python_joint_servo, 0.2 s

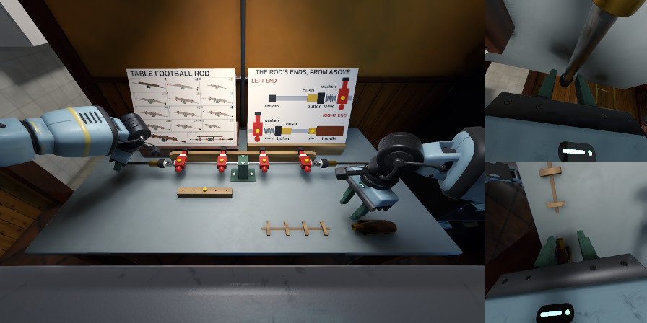R joints 118 68 -119 124 -86 76 -44, 343 -317 989, -9 5 -99, 99 11 -8, 43. L joints 108 42 -122 77 -111 88 -50, 537 467 975, 0 63 -77, -100 0 -1, 36. Torso joints 503. Base. Head 0 46. Camera 113 0 1429, 69 0 -72, 0 -100 0
right.servo_j([2.055, 1.191, -2.074, 2.158, -1.508, 1.328, -0.760])
right.gripper.move(0.043)
left.servo_j([1.886, 0.733, -2.132, 1.352, -1.936, 1.534, -0.876])
left.gripper.move(0.036)
torso.move(0.503)
base.move(0.000, 0.000, 0.000)
head.move(-0.001, 0.807)

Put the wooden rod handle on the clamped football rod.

right.servo_j([2.045, 1.081, -2.178, 2.269, -1.782, 1.500, -0.425])
left.servo_j([1.881, 0.729, -2.132, 1.343, -1.935, 1.531, -0.880])
torso.move(0.504)
